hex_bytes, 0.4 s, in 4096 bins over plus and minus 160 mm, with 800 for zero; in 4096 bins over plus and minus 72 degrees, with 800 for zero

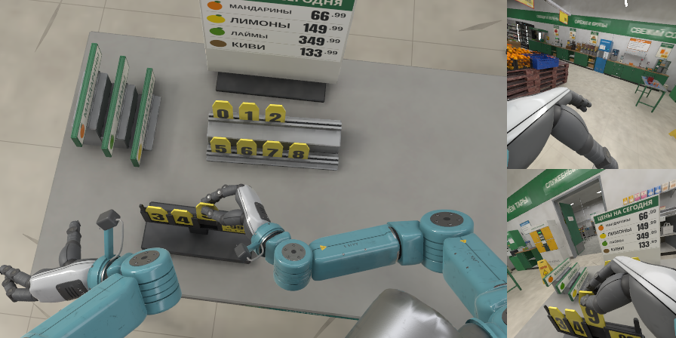R -86 1235 393, -84 52 17, 16 -5 99, 0, tips 16 37 124, 21 51 125, 4 51 125. L -316 982 241, -48 61 63, 79 0 61, 96, tips 15 12 123, 21 -106 124, 4 -106 125. Base. Camera 1440, 0 94 35, 100 0 0

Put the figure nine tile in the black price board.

7B07E185880B7D47F1FFF800800800800800800800800800800800800800800800000800800800800800800800800800800800800
